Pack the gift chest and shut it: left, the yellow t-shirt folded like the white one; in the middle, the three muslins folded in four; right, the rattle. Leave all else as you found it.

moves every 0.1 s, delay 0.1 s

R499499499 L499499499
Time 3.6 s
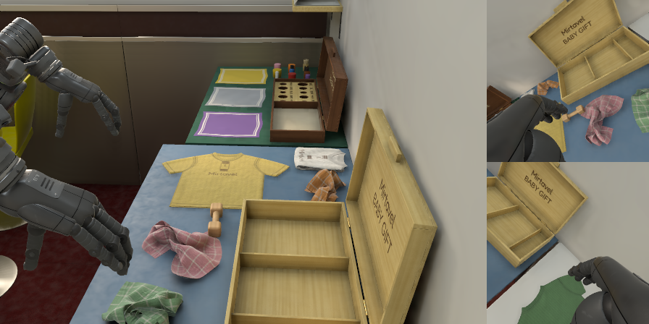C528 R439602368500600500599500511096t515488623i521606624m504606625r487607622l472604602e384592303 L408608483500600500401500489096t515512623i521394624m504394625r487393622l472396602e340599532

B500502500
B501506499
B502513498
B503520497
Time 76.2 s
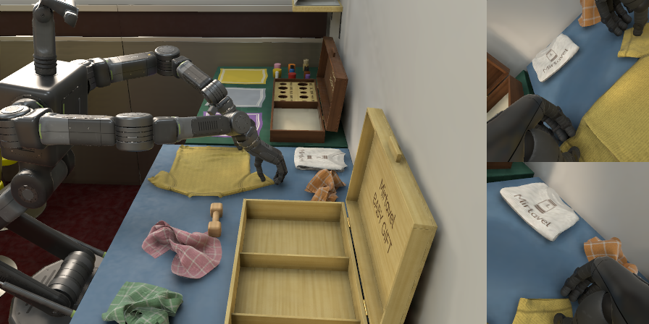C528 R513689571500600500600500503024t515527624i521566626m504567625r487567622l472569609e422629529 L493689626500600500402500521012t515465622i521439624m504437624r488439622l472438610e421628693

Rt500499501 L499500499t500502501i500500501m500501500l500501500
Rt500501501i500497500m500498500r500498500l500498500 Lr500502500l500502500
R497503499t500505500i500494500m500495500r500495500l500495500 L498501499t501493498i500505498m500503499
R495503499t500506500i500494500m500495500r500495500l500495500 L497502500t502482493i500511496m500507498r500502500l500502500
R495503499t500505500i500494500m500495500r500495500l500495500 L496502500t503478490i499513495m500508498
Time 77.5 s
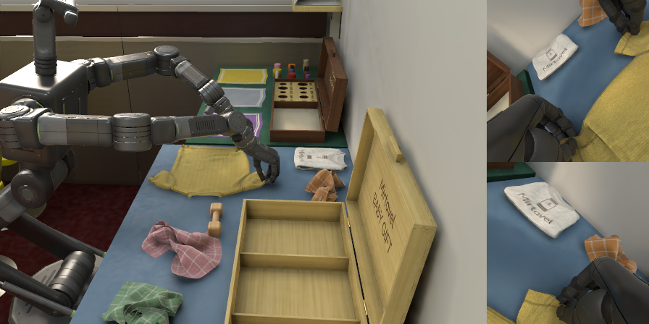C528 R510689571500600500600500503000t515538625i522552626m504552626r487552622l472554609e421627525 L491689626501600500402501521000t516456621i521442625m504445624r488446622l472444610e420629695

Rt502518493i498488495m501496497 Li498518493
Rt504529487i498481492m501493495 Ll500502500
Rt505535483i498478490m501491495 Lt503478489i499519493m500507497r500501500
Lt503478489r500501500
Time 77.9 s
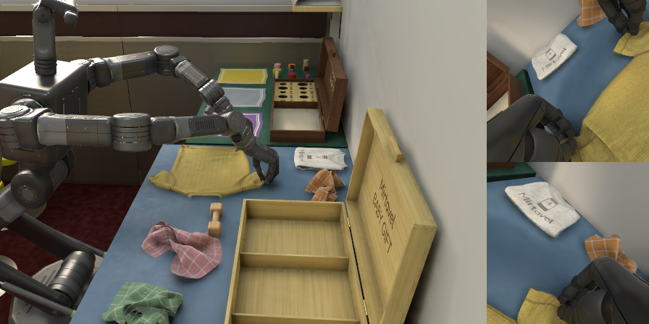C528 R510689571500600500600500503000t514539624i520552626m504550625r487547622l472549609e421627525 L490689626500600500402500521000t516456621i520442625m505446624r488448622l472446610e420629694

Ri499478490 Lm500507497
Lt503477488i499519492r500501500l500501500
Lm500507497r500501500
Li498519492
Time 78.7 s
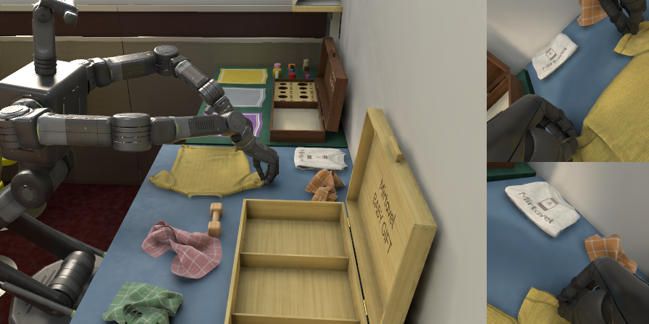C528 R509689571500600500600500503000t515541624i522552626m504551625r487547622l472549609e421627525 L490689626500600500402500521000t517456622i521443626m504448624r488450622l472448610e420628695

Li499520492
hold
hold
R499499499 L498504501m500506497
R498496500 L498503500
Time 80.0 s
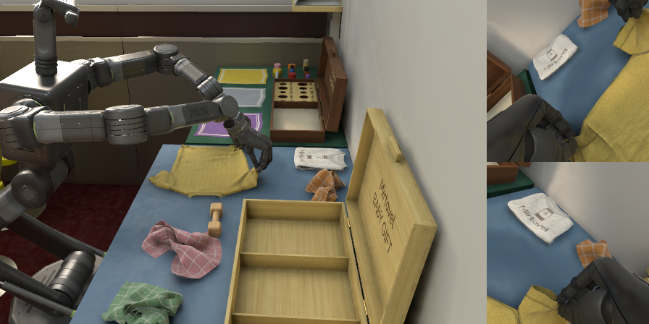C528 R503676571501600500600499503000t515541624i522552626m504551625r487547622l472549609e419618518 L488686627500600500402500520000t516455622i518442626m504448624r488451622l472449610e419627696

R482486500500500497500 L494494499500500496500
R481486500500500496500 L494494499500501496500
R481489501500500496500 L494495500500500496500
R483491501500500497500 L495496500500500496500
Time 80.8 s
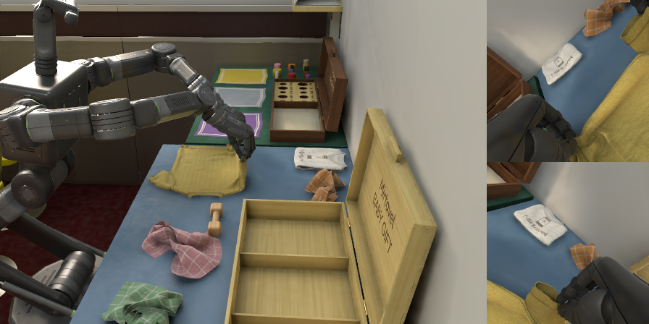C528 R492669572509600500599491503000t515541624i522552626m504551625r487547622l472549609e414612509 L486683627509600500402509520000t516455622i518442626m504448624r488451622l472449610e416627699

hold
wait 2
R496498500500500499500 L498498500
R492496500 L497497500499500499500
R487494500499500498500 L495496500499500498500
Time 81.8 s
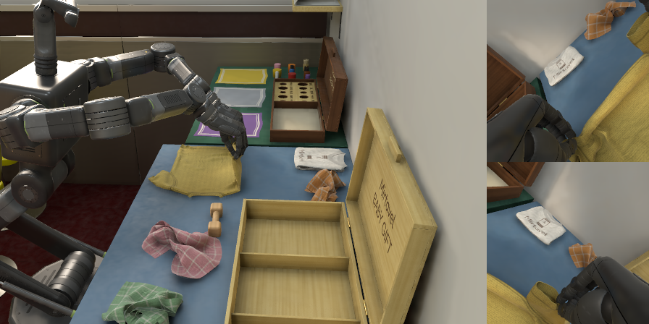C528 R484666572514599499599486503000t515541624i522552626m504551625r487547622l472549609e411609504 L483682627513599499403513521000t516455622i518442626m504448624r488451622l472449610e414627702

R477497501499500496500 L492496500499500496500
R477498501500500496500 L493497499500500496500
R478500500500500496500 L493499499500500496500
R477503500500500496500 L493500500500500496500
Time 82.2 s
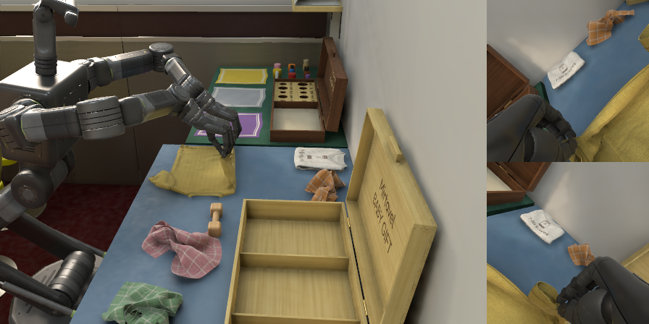C528 R476665573519598498598481504000t515541624i522552626m504551625r487547622l472549609e409608501 L481681627519598498404519521000t516455622i518442626m504448624r488451622l472449610e413628703

R477506500499500496500 L492500500499500496500
R478509501499500496500 L493501500499500495500
R479512501500500495500 L493501500500500495500e498502503
R480515501500500495500e501506499 L493502499500500495500e499502502
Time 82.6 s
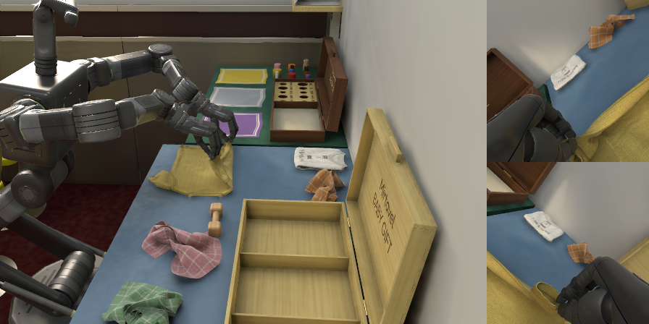C528 R467668573525597497597475504000t514541624i522552626m504551625r487547622l472549609e408609499 L479681627525597497405525520000t516455622i518442626m504448624r488451622l472449610e412630705

R480516500499500496500 L493502499500500495500
R482514500499500496500 L494502499500500496500
R484516500500500496500 L494503500500500496500
R486517500500500496500 L494504499499500496500
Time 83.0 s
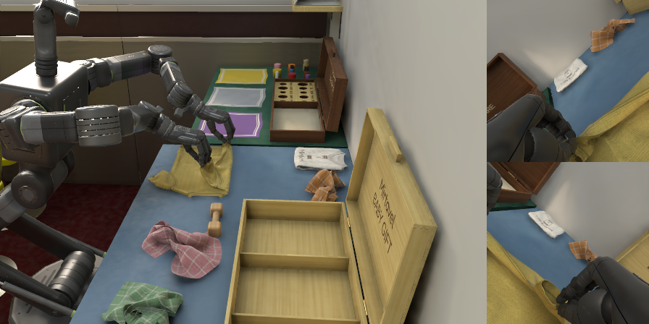C528 R460674573532595497595469504000t514541624i522552626m504551625r487547622l472549609e409612499 L476682627531595497407531520000t516455622i518442626m504448624r488451622l472449610e411631706

R486518500499500496500 L494505499499500496500
R488517500499500497500 L495504499500500496500
R491515499500500497500 L496504499500500497500
R494511499 L497503499500500498500
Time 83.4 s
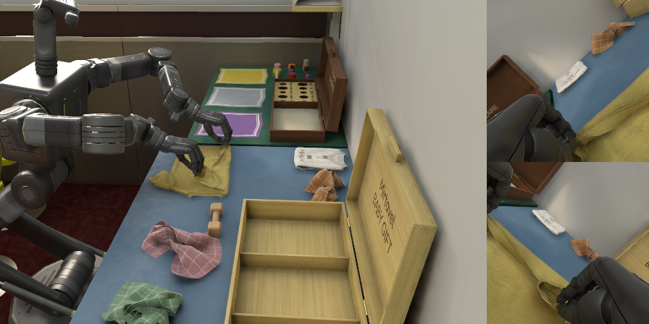C528 R455682573537593496593463504000t514541624i522552626m504551625r487547622l472549609e411617500 L475684626537593497409537520000t516455622i518442626m504448624r488451622l472449610e410634707

R495508499500500499500 L498503500500500499500
hold
hold
hold
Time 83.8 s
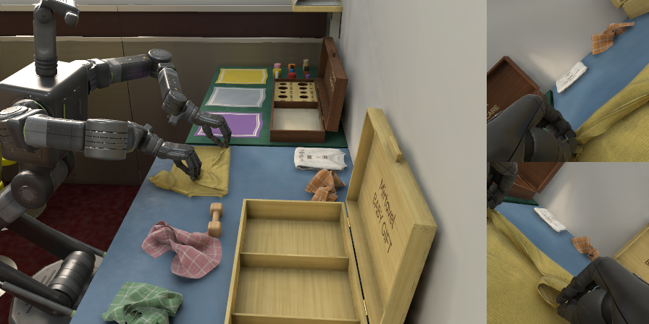C528 R453686573539592496592462504000t514541624i522552626m504551625r487547622l472549609e412621500 L474686626539592496410538520000t516455622i518442626m504448624r488451622l472449610e410635707

hold
hold
R500500499
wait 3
L497499500
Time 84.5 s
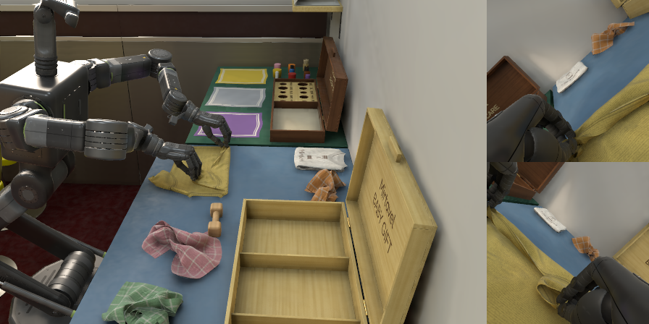C528 R453686573539592496592462504000t514541624i522552626m504551625r487547622l472549609e412621500 L474686626538592496410538520000t516455622i518442626m504448624r488451622l472449610e410635707

R498498500 L494498500
L492498500
R498498500500500499500 L493498500
L495499500
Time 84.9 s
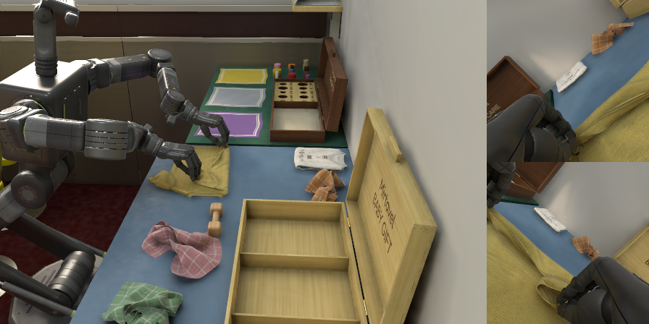C528 R453685573539592496592462504000t514541624i522552626m504551625r487547622l472549609e412621500 L472685627539592496410538520000t516455622i518442626m504448624r488451622l472449610e409636708

hold
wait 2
R498499500t504529486i497481492m501493496r500502500l500501500 Lt502479490i502519493m501505498r500499500l500499500
R497498500t502513494i499497498m500501498r500507500l498507501 L498498499t501493497i502509497m501498500r500493500l499493500
Rt501495499i499508499m500511500r500514500l499513500 Lt499509501i501497498m500490501r500490500l499489500
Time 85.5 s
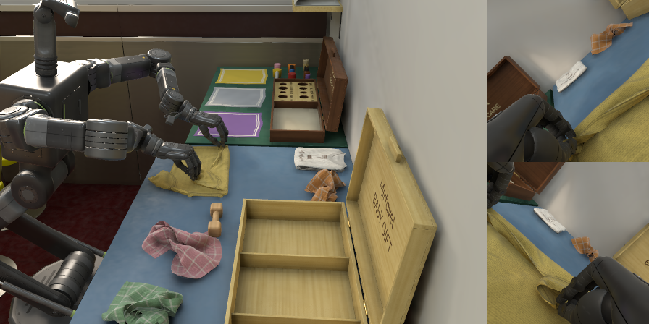C528 R453685573539592496592461504000t514541624i522552626m505551625r487548622l472550609e412621500 L472685627538592496410538520000t518456622i521442626m504448624r488450622l472448610e409636708

R498498499t501487500i499512499m500511500r500515500l501515500 L498497500t497515502i499493499m500488501r500487500l501490500
Rt501485501i499509498m500512501l501510500 L498498500t498517503i500492500m500489501r500490500l501493500
R498498499t500490501i500508499m500506500r500505500l501506500 L498498500t499510502i500495501m500495501l501494500
Rt500497500i500503500m500502500 Lt500503500m500499500
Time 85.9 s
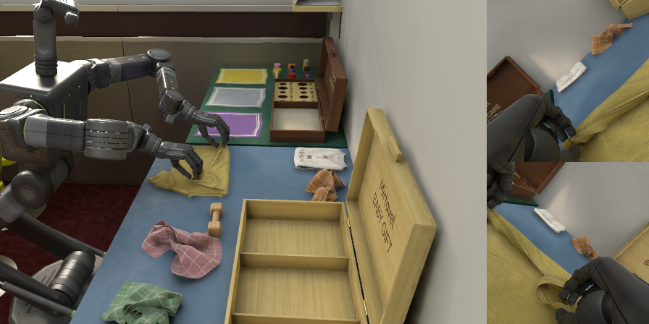C528 R452685573539592496592461504019t515529624i521563625m504565625r487564622l472565610e412620500 L471685627539592496410538520021t515471624i521435625m504435625r488436622l473436610e408636709

hold
Rt500501500 Lt500499500
hold
R499499500i500501500r500499500l500498500 Lt500501500m500499500r500499500l500499500
R496499500m500501500r501500500l500499500 L496499500t500501500
R493499500t500498500i500502500m500502500r500502500l500502500 L492499500
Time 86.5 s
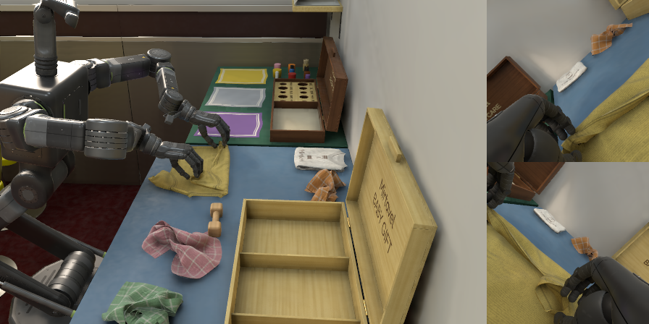C528 R452685573539592496592461504022t515529624i521565625m504565625r487564622l472566610e412620500 L471685627539592496410538520023t515472624i521435626m504434625r488434622l473432610e408636709

R488499501t500497500i500502500m500503500r500504500l500504500 L488499500
R485498502500500501500 L485499501
R483495502500500503500 L483496501500500502500e496495504
R483491502501500507500 L482493502501500504500e497491503
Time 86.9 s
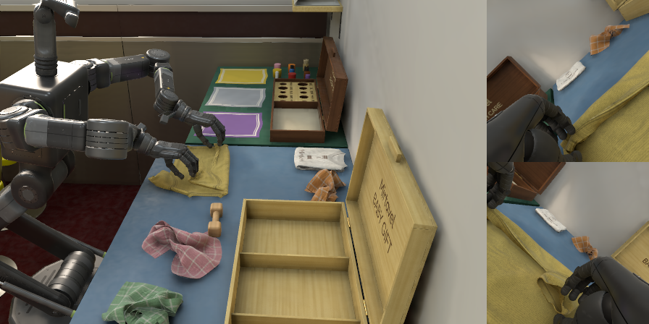C528 R447685573538592496592462504027t515526624i521567625m504568625r487568622l472570610e412621501 L466685627538592496410538520023t515472624i521435626m504434625r487434622l473432610e407636710

R485486501501500511500 L483488501501500507500
R486483501501500514500 L484486502501500511500
R485483502502500514500 L484484502501500511500
R484486503502500512500 L482486502501500510500
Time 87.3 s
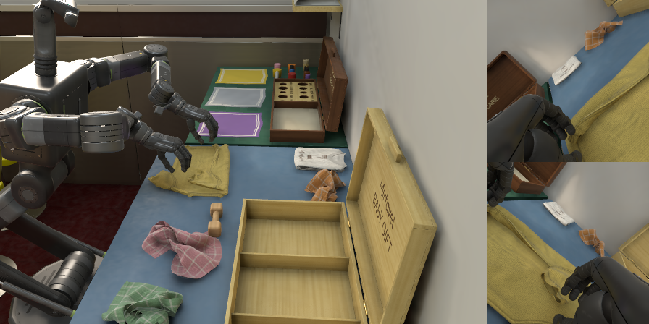C528 R440679574523597498597477504027t515526624i521567625m504568625r487568622l472570610e410615499 L459680628527596497406527520023t515472624i521435626m504434625r487434622l473432610e406631711

R483488503501500510500 L481488502501500510500
R483489503501500509500 L481488502501500509500
R482490502501500508500 L481488503501500509500
R481492502500500507500 L481489503501500509500
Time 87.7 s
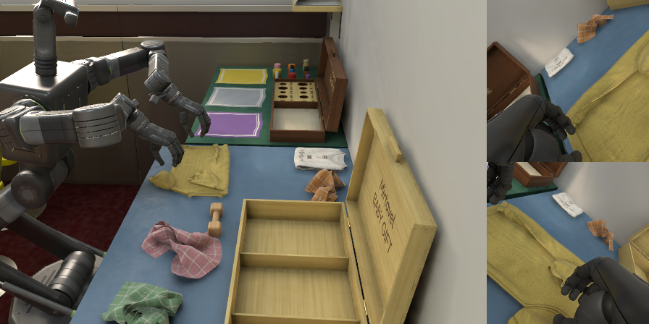C528 R433675576508600500600492503027t515526624i521567625m504568625r487568622l472570610e408611498 L450676629514599498403514521023t515472624i521435626m504434625r487434622l473432610e404627713

R483493502500500505500 L482491503501500508500
R486495502500500504500 L485493502501500507500e498490500
R489496502501500503500 L489494501501500505500
R492497501 L492495500501500503500
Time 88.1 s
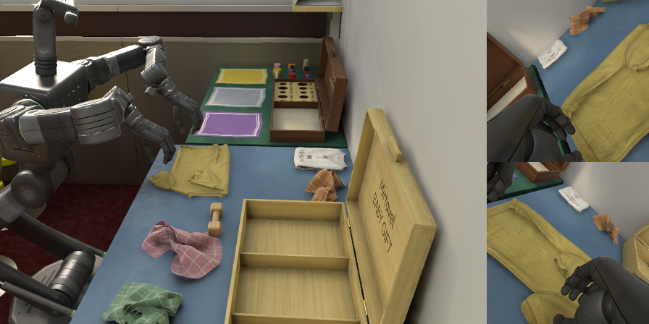C528 R426672577501600500600499503027t515526624i521567625m504568625r487568622l472570610e408608499 L443672631502600500402502521023t515472624i521435626m504434625r487434622l473432610e402622714

R496498500500500501500 L495498500
R498499500 L498498500500500501500
L499499500
hold
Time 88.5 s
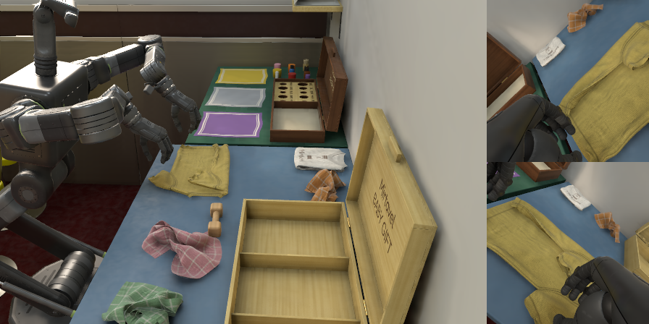C528 R425672577500600500600500503027t515526624i521567625m504568625r487568622l472570610e408608499 L442672631500600500402500521023t515472624i521435626m504434625r487434622l473432610e402622714

hold
R497501499 L498501499
R495504499 L496504499
R493508500 L494508499
R492511500 L493511499
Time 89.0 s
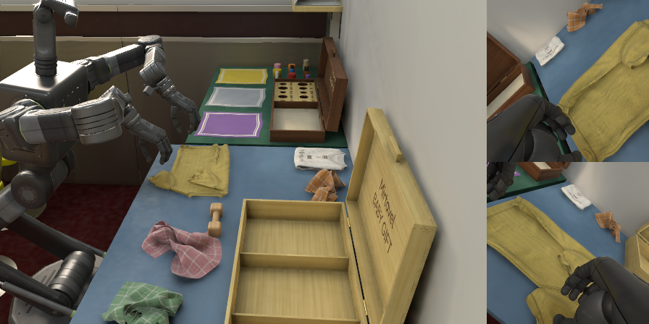C528 R423674577500600500600500503027t515526624i521567625m504568625r487568622l472570610e409609499 L441674631500600500402500521023t515472624i521435626m504434625r487434622l473432610e402623714

R491515500500500499500 L492514499
R491517499e505508505 L493517499
R493519499 L494519499
R495518500 L496519499
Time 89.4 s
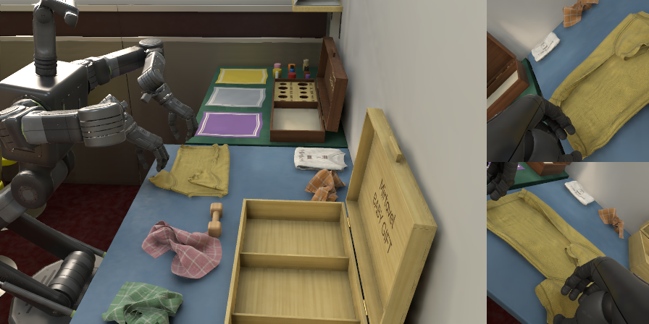C528 R421680577500600500600500503027t515526624i521567625m504568625r487568622l472570610e410612501 L438680631500600500402500521023t515472624i521435626m504434625r487434622l473432610e402626714

R497518500 L498517499
R499514499 L499514499
R499510499 L499510499
R499507499 L499507499
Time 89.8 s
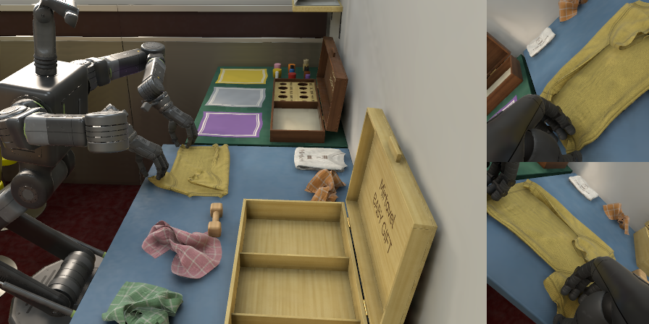C528 R420688577500600500600500503027t515526624i521567625m504568625r487568622l472570610e412617502 L438688630500600500402500520023t515472624i521435626m504434625r487434622l473432610e403630714

hold
Li500499500
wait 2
R499500500 L499500500
R499501500i500501501 L499501500
R499502499m499500500 Li501499500
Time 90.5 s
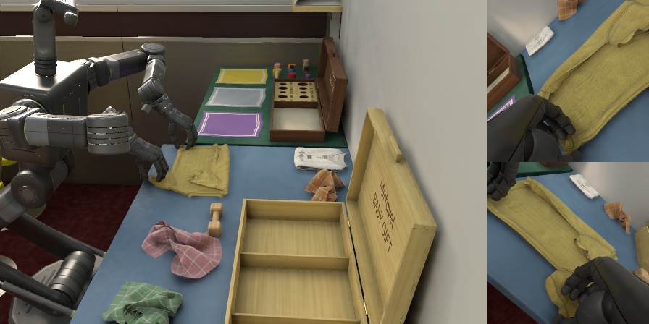C528 R420689577501600500600499503027t515526624i521567625m504568625r487568622l472570610e413618503 L438689630501600500402501521023t515472624i521435625m504434625r487434622l473432610e403631714

L499502499
Li501498500
Li500498500m500500501
hold
Rm501500501
Ri501502500 Li500498501m500499501
hold
R500502499t500504500i500496500m500495500r500495500l500495500 Lt500495500i500502501m500504501r500505500l500506500
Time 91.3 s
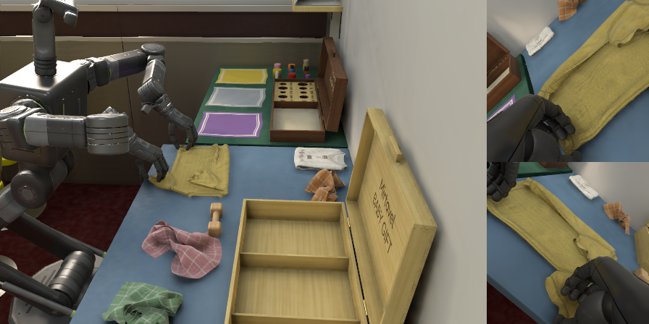C528 R420689577501600500600499503027t515526624i521567625m504568625r487568622l472570610e413618503 L438689630501600500402501520023t515472624i521435625m504435625r487434622l473432610e403631714

R501502500 L501502499i500504500m500505500
R503502500t500504500i500496500m500495500r500494500l500494500 L502502499t500495500i500505500m500505500r500506500l500506499
R503502500t500504500i500495500m500495500r500494500l500493500 L502502499t500495500i500505500m500505500r500506500l500506499
R503502499m500495500r500494500l500494500 L502501499t500495500i500504500m500504500r500506500l500505500
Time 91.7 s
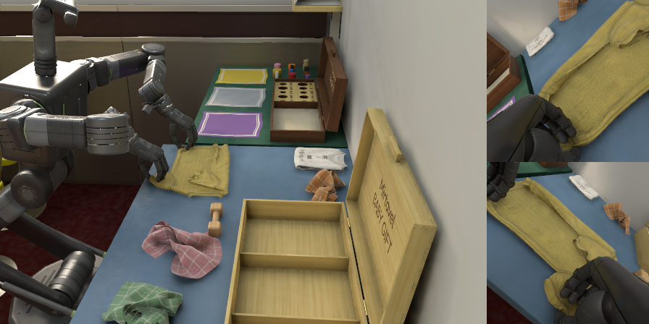C528 R421689577501600500600499503015t515531624i521561625m504560625r487561622l472562610e412618502 L439689630501600500402501521011t515466625i521440625m504441625r487441622l473440609e404631713

R503501499t500504500i500497500m500496500r500494500l501493499 L502502499t500495500i500504500m500505500r500506500l500504500
R503502499t500504500i500497500m500496500r500494500l501493499 L502502499t500495500i500504500m500504500r500506500l500505500
R503502499t500504500i500497501m500496501r500494500l500494500 L502502499t500495500i500504501m500504501r500506500l500505500
R502501499t500504500m500496501r500494500l500496500 L502502499t500494499i500504500m500504500r500506500l500505500
